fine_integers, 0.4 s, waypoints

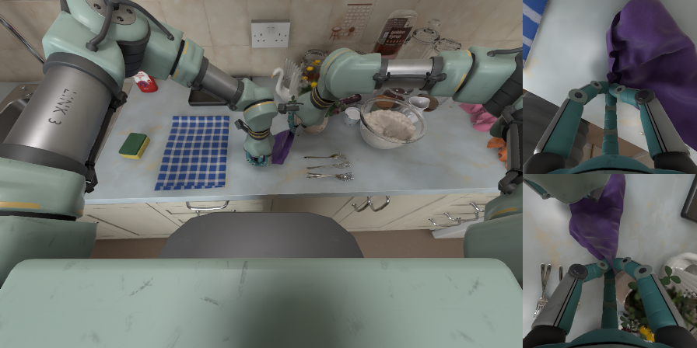R 527 -107 1025, 25 27 -93, 94 -29 16, 0, tips 0 -3 146, 6 8 148, -6 3 149. L 456 4 936, 0 0 -100, 96 -28 0, 0, tips 0 7 146, 8 -3 148, -6 -1 146. Base. Head 0 60. Camera 95 -2 1485, 50 0 -87, 0 -100 0
52659,-10677,102517,-24048,-18310,-5613,0,0,-306,14572,614,827,14781,-609,308,14873,45586,432,93566,25073,18907,51,0,0,652,14597,848,-344,14817,-566,-111,14605,0,0,0,-20,10459

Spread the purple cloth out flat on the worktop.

52603,-10693,102549,-24054,-18316,-5617,5628,0,2850,12010,-3326,-1863,10474,3568,-2024,10324,45099,1157,96037,25078,18908,54,5045,0,-2485,12147,-3279,1850,10456,3213,1841,10563,-12,3,1,-22,10459
